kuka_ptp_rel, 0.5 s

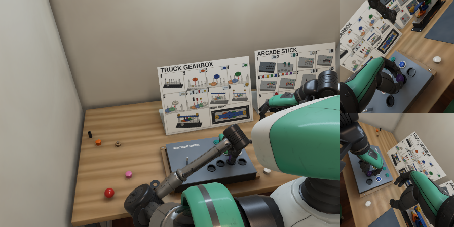R joints 95 70 -69 131 -94 71 -155, 421 -146 205, 0 0 -100, 80 61 0, 45, tips 15 17 124, 24 76 126, 6 77 125, -10 40 66, -21 39 60. L joints 52 25 -56 128 28 -100 50, 408 -11 82, -1 0 -100, -94 35 1, 16, tips 15 -30 124, 24 -62 125, 6 -62 125, -10 -42 56, -22 -42 51. Torso joints 239. Base. Camera -159 308 789, 77 -13 -63, -18 -98 -2

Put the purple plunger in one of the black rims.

R: GRIP(45.1)
L: PTP_REL {A1 -0.42, A2 0.39, A3 -0.17, A4 -0.45, A5 -0.32, A6 0.98, A7 -0.27}
L: GRIP(1.5)
L: SET_middle({middle_x 0.2, middle_y -0.9, middle_z 1.4})
L: SET_ring({ring_x -0.3, ring_y -1.2, ring_z -1.0})
